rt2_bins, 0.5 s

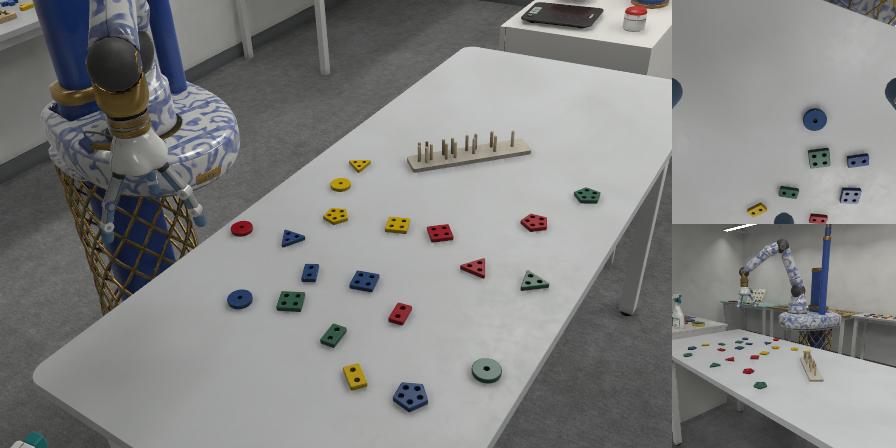R 426 -175 221, 0 0 -100, 0 100 0, 142, tips 0 -82 147, 71 41 147, -71 41 147. Base. Camera 1352 -550 833, -64 51 -57, 67 74 -7

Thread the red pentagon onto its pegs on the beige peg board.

0 141 132 131 128 128 68 53 128 141 128 114 120 128 142 120 128 128 128 128
